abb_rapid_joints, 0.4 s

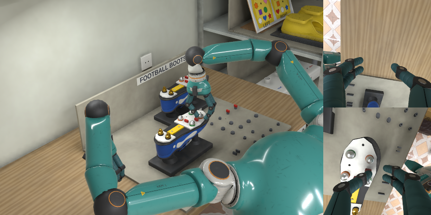R joints 152 41 -92 82 -53 95 36, 468 11 186, -8 -5 -100, -81 -58 9, 23, tips 0 -20 145, 12 21 147, -12 19 146. L joints 141 123 -83 114 -68 112 49, 349 457 177, 0 -1 -100, 91 41 0, 62, tips 0 40 145, 12 -39 146, -12 -39 147. Torso joints 334. Base. Camera -741 850 1076, 76 -42 -50, -51 -86 -5
T_ROB_R: MoveAbsJ [152.2,40.9,-92.1,82.3,-53.1,94.8,35.8], vmax, fine, tool0;
T_ROB_R: g_MoveTo 23.0;
T_ROB_R: Set_thumb [0.0,-19.7,144.8];
T_ROB_R: Set_index [11.5,21.4,146.7];
T_ROB_R: Set_middle [-11.5,19.3,146.2];
T_ROB_L: MoveAbsJ [141.3,122.5,-83.0,113.7,-67.8,111.9,49.0], vmax, fine, tool0;
T_ROB_L: g_MoveTo 62.3;
T_ROB_L: Set_thumb [0.0,40.4,145.1];
T_ROB_L: Set_index [11.5,-39.1,146.4];
T_ROB_L: Set_middle [-11.5,-38.9,146.6];
Set_torso [333.7];
Set_base [0.0,0.0,0.0];

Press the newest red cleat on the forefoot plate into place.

T_ROB_R: MoveAbsJ [152.8,40.9,-93.7,83.2,-52.7,93.3,35.7], vmax, fine, tool0;
T_ROB_R: g_MoveTo 24.1;
T_ROB_R: Set_thumb [0.0,-21.3,145.1];
T_ROB_R: Set_index [11.5,20.4,146.9];
T_ROB_R: Set_middle [-11.5,21.0,146.1];
T_ROB_L: MoveAbsJ [141.5,122.4,-82.7,113.5,-67.7,112.3,49.0], vmax, fine, tool0;
T_ROB_L: g_MoveTo 62.8;
T_ROB_L: Set_thumb [0.0,40.6,145.1];
T_ROB_L: Set_index [11.5,-39.4,146.4];
T_ROB_L: Set_middle [-11.5,-39.3,146.6];
Set_torso [331.7];
